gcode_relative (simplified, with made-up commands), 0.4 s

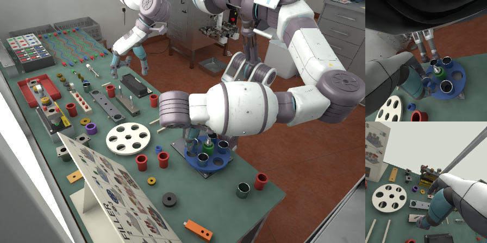R 659 -1 225, 0 -1 -100, 94 -34 0, 61, tips 21 3 153, 21 113 154, 9 55 92. L 612 326 93, 0 0 -100, 86 51 0, 17, tips 21 -32 153, 23 -83 155, 9 -55 79. Base. Camera 1019 753 710, -48 -57 -67, -78 62 3

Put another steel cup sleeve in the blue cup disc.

T1 G91 G1 X0.0 Y0.0 Z0.0 A0.0 B0.0 C0.0 S60.4
T2 G91 G1 X0.4 Y-0.5 Z-1.8 A0.0 B0.0 C0.0 S1.4
